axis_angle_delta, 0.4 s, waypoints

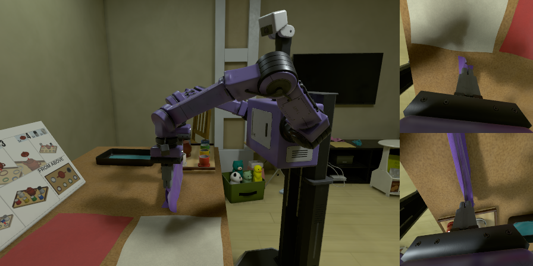R 488 30 125, -1 -5 -100, 97 -26 0, 2. L 540 220 91, 2 6 -100, 96 -27 0, 2. Base. Camera 547 900 410, -16 -96 -22, -99 17 -1

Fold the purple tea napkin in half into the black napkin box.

right position: 0.0 0.0 -0.8; rotation: 0.79 -0.10 0.61 0.7; gripper: 0.2
left position: 0.0 0.0 -1.0; rotation: 0.92 -0.20 0.32 0.6; gripper: 0.2
base: 0.0 0.0 0.0
